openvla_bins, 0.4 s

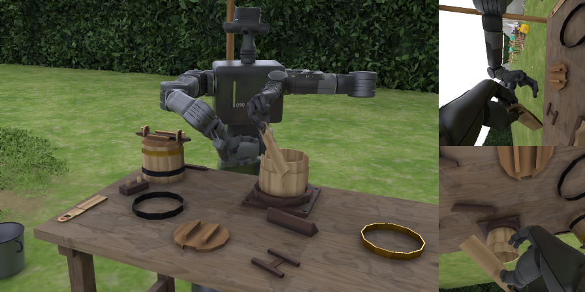R 93 13 1264, 89 2 46, -30 79 54, 54, tips 15 12 124, 24 81 126, 6 81 125, -10 40 66, -21 39 60. L 141 -67 1337, 16 84 -52, 86 13 49, 4, tips 15 -38 125, 24 -56 125, 6 -57 125, -10 -42 56, -22 -42 51. Base. Camera 638, 0 -95 -31

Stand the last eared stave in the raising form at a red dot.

87 136 137 89 86 113 143 128 128 128 128 128 128 128 128 128 128 128 128 128 128 128 141 127 130 119 82 138 0 128 128 128 128 128 128 128 128 128 128 128 128 128 128 128 128 128 128
